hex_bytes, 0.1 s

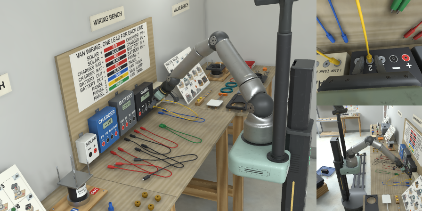R -97 856 2028, -57 77 29, -45 0 -89, 31. Base. Camera 951, -3 39 92, 100 8 0

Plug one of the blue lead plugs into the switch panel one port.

8067F4788800800800B8F800800800
